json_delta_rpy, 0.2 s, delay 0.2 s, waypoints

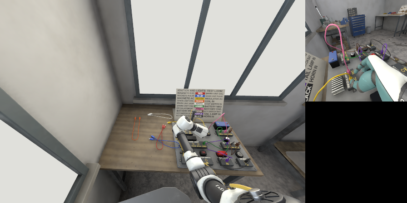R 430 -511 92, 38 -58 -72, -82 -57 3, 8, tips 16 30 124, 15 64 125, 6 42 73, -10 40 66, -21 39 59. Base. Camera 75 -26 738, 75 -20 -63, -25 -97 0

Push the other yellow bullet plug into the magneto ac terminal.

{"arm": {"position": {"x": 9.2, "y": 26.2, "z": 77.4}, "rotation": {"roll": 2.6, "pitch": 1.4, "yaw": 12.6}, "thumb": {"thumb_x": -0.1, "thumb_y": 0.2, "thumb_z": 0.0}, "index": {"index_x": -0.9, "index_y": 0.6, "index_z": 0.2}, "middle": {"middle_x": 0.0, "middle_y": 1.1, "middle_z": 1.4}, "ring": {"ring_x": 0.0, "ring_y": 0.0, "ring_z": 0.1}, "little": {"little_x": 0.4, "little_y": 0.3, "little_z": -0.3}}}
